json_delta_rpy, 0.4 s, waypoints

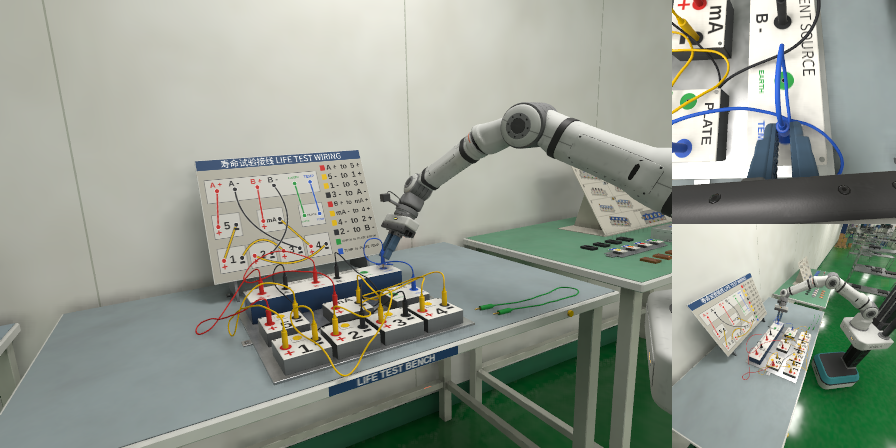R 778 -111 108, 26 51 -82, 89 -46 0, 11. Base. Camera 225 874 421, 58 -79 -19, -81 -58 -7

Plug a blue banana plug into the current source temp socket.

{"arm": {"position": {"x": 0.5, "y": 0.0, "z": -9.0}, "rotation": {"roll": 0.2, "pitch": -0.4, "yaw": 0.0}, "grip": 0.00}}
